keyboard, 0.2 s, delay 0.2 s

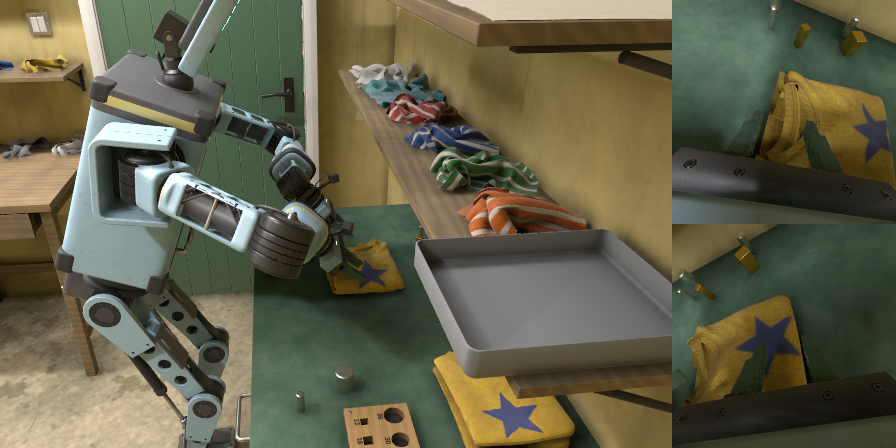R 56 728 1128, 68 70 21, 11 19 -98, 44. L 32 731 1334, 70 71 0, 10 -10 -99, 51. Base. Camera 1600, 0 47 88, 100 0 0

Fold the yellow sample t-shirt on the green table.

R> d7 f8 w1 L> d9 f7
